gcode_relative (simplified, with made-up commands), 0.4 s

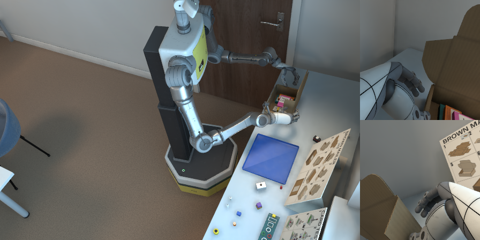R 619 -19 935, 25 87 -42, 96 -27 0, 40, tips 14 20 134, 25 77 135, 7 76 135, -11 77 131. L 590 239 867, 27 -66 -70, -91 -41 4, 39, tips 14 -23 134, 25 -79 135, 7 -78 135, -11 -79 131. Base. Camera 620 -1325 2587, -29 54 -79, 94 29 -15

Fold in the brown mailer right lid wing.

T1 G91 G1 X5.8 Y9.7 Z3.2 A0.2 B0.0 C15.1 S52.8
T1 M100 (thumb) -0.8 -4.0 0.2
T1 M100 (index) -0.1 4.8 -0.2
T1 M100 (middle) 0.0 5.0 0.1
T1 M100 (ring) -0.1 6.1 0.1
T2 G91 G1 X0.2 Y-0.3 Z-0.1 A0.0 B0.0 C0.0 S43.3
